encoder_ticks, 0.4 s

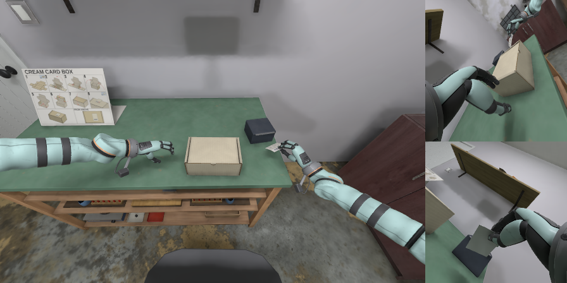R joints 15 60 -39 94 47 32 -7, 522 -274 938, 76 42 -50, 44 24 87, 0, tips 12 35 103, 17 43 105, 4 44 104. L joints 71 76 -95 107 -10 9 83, 474 192 939, 18 -29 -94, -50 79 -34, 49, tips 12 -9 105, 18 -69 105, 4 -70 105. Torso joints 301. Base. Head 1 44. Camera 110 1 1428, 67 1 -74, 1 -100 0
2223,2727,1604,3121,2583,2414,1965,0,12,35,103,17,43,105,4,44,104,2857,2909,962,3266,1935,2151,2990,49,12,-9,105,18,-69,105,4,-70,105,301,0,0,2048,2056,2546

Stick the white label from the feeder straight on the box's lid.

2268,2786,1486,3166,2747,2529,1788,1,13,40,102,17,38,103,3,40,103,2931,2879,897,3246,1926,2167,3015,40,12,-12,105,18,-64,105,4,-65,105,300,0,0,2048,2056,2546
